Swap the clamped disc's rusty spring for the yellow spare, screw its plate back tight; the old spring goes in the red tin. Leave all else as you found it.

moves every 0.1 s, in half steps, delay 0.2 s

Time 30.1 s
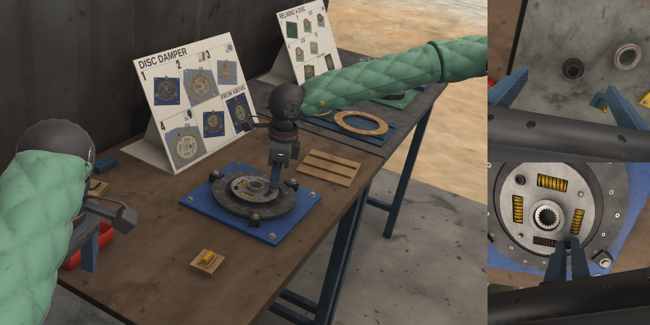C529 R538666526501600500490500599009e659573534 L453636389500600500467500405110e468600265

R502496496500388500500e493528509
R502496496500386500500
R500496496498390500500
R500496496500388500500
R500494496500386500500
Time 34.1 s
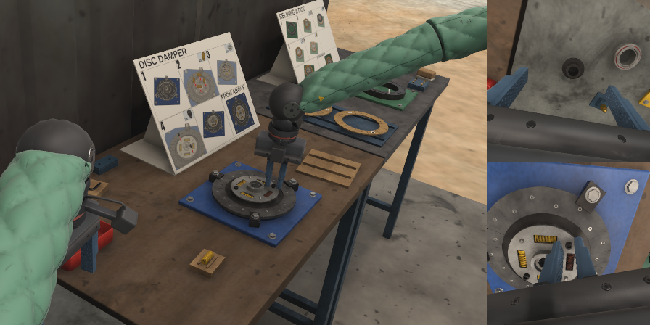C529 R538666526500600501591500458018e649547523 L453636389500600500467500405110e468600265

R502496498500540500500
hold
hold
R502496498500500500500
R500496498500500500483
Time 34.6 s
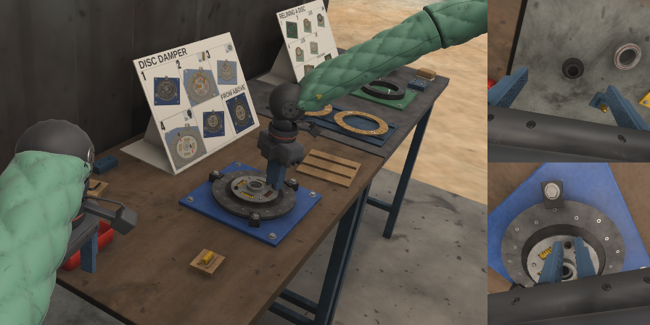C529 R538666525500600500560500420018e645541520 L453636389500600500467500405110e468600265

hold
hold
hold
hold
hold
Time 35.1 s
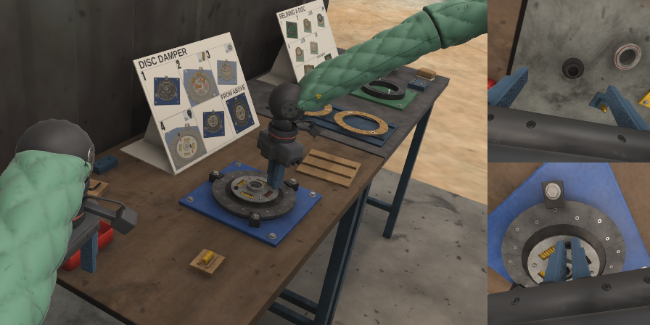C529 R538666526500600500560500420009e645541520 L453636389500600500467500405110e468600265

R502496498502476500500
R502496498502432500500e510546527
R502496498500398500500
R502496498500388500500
R502496498500386502500
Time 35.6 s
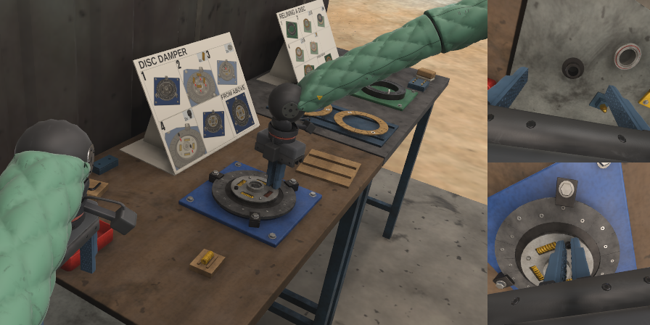C529 R538666525501600500588500452009e649548524 L453636389500600500467500405110e468600265

R502494498500388502500
R502494498500386500500
R500494498502386500500
R500494498500388500500
R500494498500388500500
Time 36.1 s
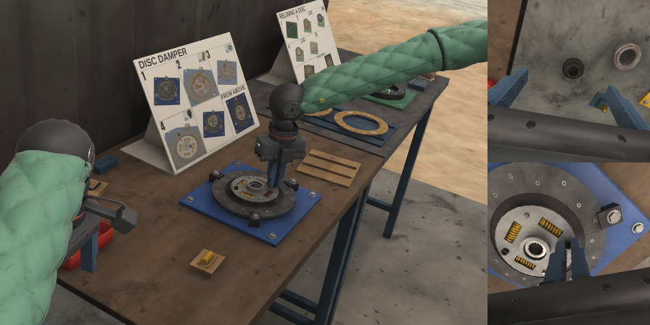C529 R538666525500600500585500553009e656562530 L453636389500600500467500405110e468600265

R500494498500388500500
R500494498500388502500
R500494498500388502500
R500494498500388502500
R500494498500384500500
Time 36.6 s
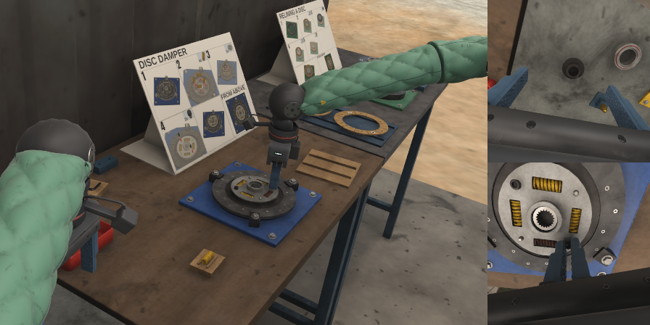C529 R538666526500600500499500600009e659572534 L453636389500600500467500405110e468600265

R500494498500388500500
R500496496500388502500
R500496496500388502500e493526509
R502496496500388500500
R502496496500388500500
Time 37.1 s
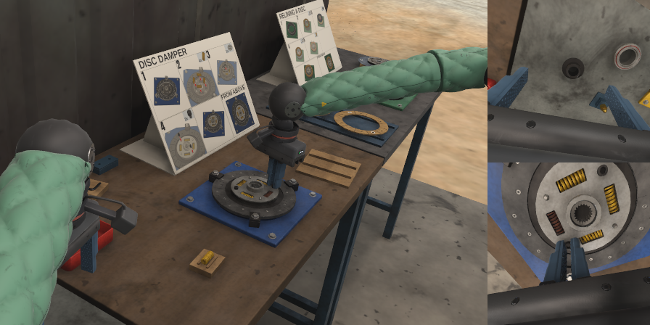C529 R538666526500600500413500549008e661580536 L453636389500600500467500405110e468600265

R502496496500386500500
R502496496500388500500
R502496496500388500500
R502496496500386500500e486506503
R502496496500412500510
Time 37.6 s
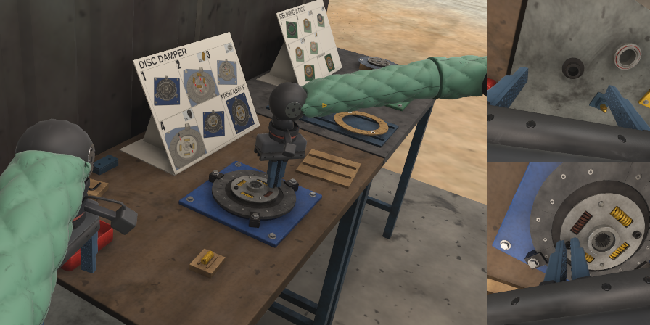C529 R538666526500600500414500449008e662585537 L453636389500600500467500405110e468600265

R502496496500456500509
hold
hold
R502496496500500500500
hold
hold
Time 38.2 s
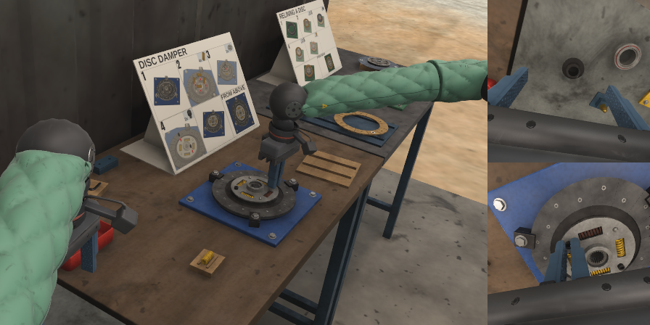C529 R538666526500600500441500419008e663587537 L453636389500600500467500405110e468600265

hold
R502496498500526500500
R504496498500570500500
R504496498500600500500e482478498
R502496498500612500500
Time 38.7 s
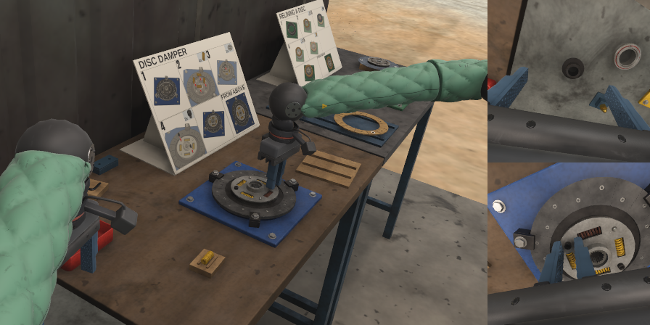C529 R538666525500600500431500428017e662586537 L453636389500600500467500405110e468600265

R502496498500612500500
R502494498500614502500
R502494498500614502500
R502496498500612500500e480474496
R502496498500612500500
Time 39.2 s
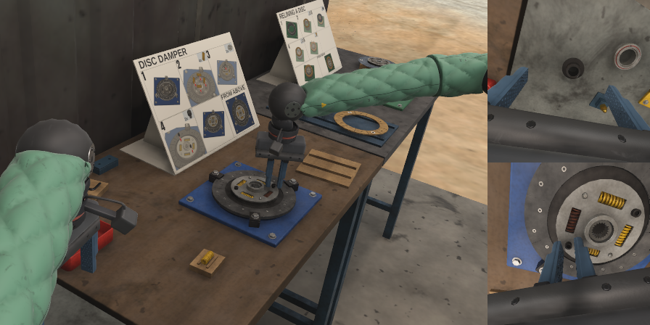C529 R538666526500600500403500523017e662581536 L453636389500600500467500405110e468600265

R502496496500610500500
R502494496500610500500
R504496498500612502500
R504496498502614502500
R502496498500614500500e473464491
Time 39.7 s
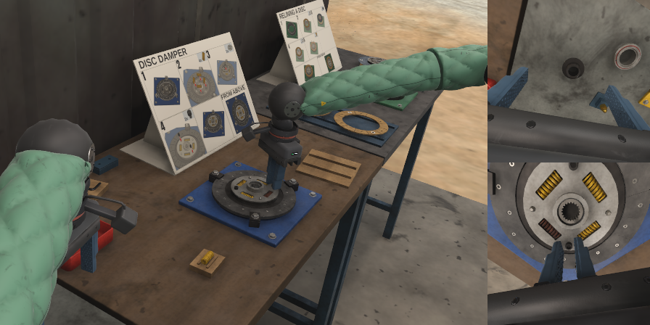C529 R538666525500600500469500595017e660574534 L453636389500600500467500405110e468600265

R502496498500612500500
R502496498500610500500
R502496496500610500500
R502496498500612500500
R502496498500612500500e467460487
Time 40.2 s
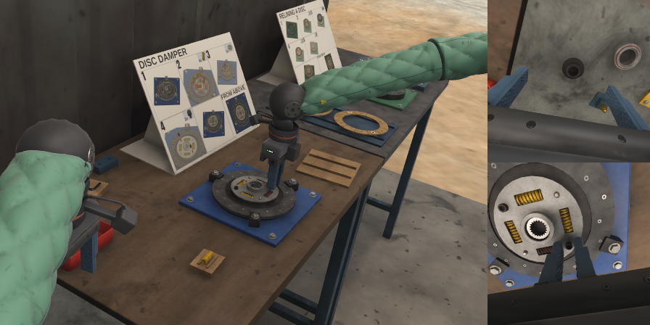C529 R538666526500600500567500574017e657565531 L453636389500600500467500405110e468600265

R502494498500614500500
R502496498500612500500
R502496496500614500500
R502496496500612500500
R502494498502612500500
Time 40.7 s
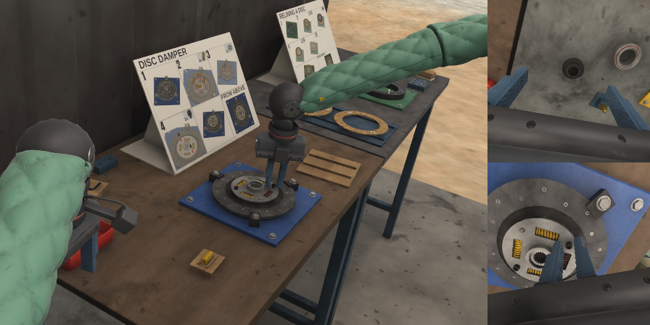C529 R538666526500600500598500479017e651552526 L453636389500600500467500405110e468600265

R502496498500590500500e459464482
R502496496500544500500
hold
hold
hold
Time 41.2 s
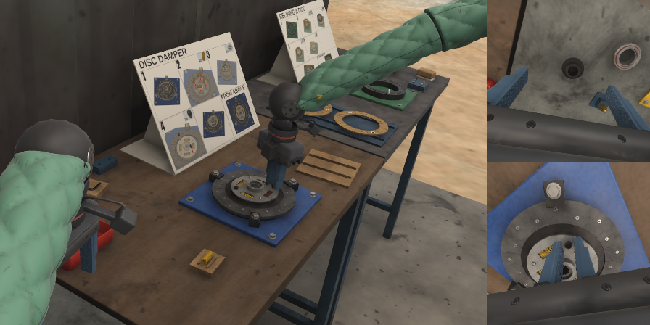C529 R538666525500600500561500421017e646543521 L453636389500600500467500405110e468600265

hold
R500494498500500500483
hold
R502496498
hold
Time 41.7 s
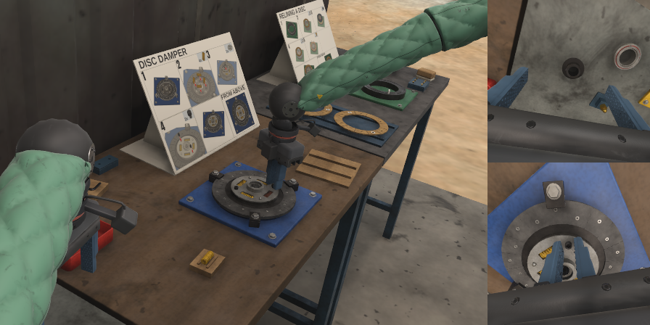C529 R538666526500600500561500421014e646543521 L453636389500600500467500405110e468600265

R502496498500494500500
R502496498500454500500
R502494498502412500500
R502494498500392500500
R502492498500390500500
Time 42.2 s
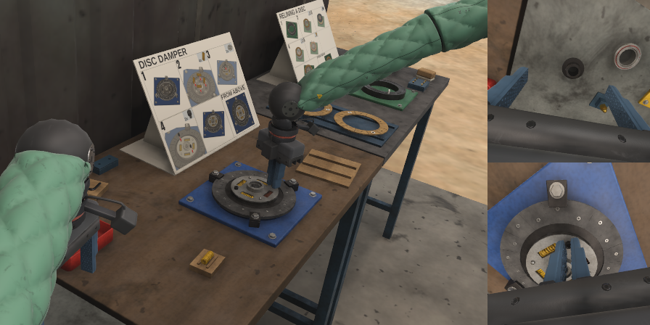C529 R538666526500600500577500437008e649548524 L453636389500600500467500405110e468600265

R502492498500388502500
R500492498500390502500
R500492498500390500500
R500492498502390500500
R500492498502388502500
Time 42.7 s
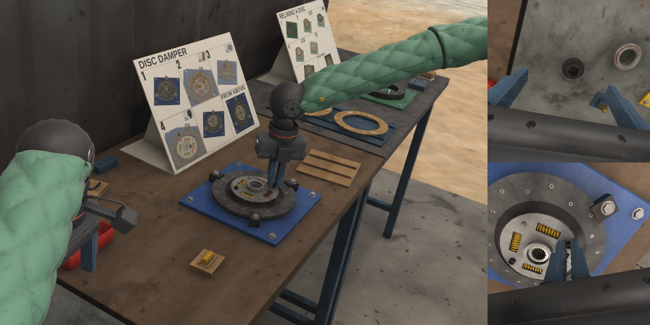C529 R538665526500600500594500533008e656562530 L453635389500600500467500405110e468600265

R502492498500392502500
R502492498500390500500
R502492498500390500500e493534513
R500492496500388500500e493530511
R502492498500388500500e491526509
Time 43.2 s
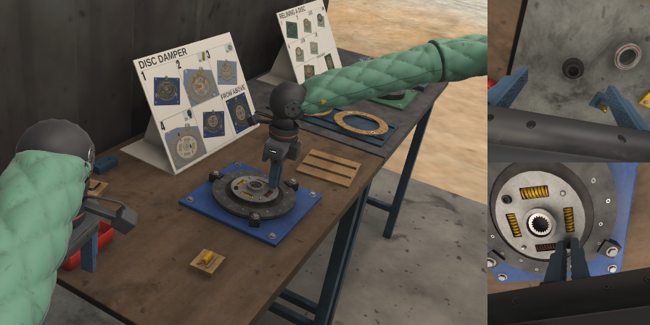C529 R538665526500600500521500598008e660572534 L453636389500600500467500405110e468600265

R502492498500390500500
R502492498500390500500
R502492498500388500500
R502492498500390500500
R502492496500390500500
